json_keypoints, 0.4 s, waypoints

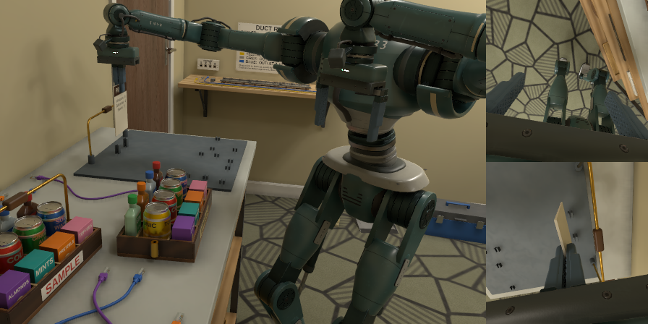R 409 -599 1035, -1 0 -100, 68 -74 0, 2. L 321 145 1092, 0 0 -100, 0 -100 0, 110. Base. Camera 999 599 1304, -64 -69 -35, -75 66 6
{"right": {"points": [410.1, -598.5, 1154.6, 401.2, -591.0, 1034.6, 416.1, -607.2, 1034.5]}, "left": {"points": [321.1, 145.1, 1212.4, 321.1, 79.9, 1092.5, 320.9, 209.9, 1092.4]}, "base": [0.0, 0.0, 0.000]}

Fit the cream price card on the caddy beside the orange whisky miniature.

{"right": {"points": [454.8, -492.1, 1161.4, 445.9, -484.1, 1041.5, 460.9, -500.4, 1041.4]}, "left": {"points": [321.4, 145.4, 1212.2, 321.4, 80.2, 1092.3, 321.2, 210.2, 1092.1]}, "base": [-0.3, -0.3, 0.000]}
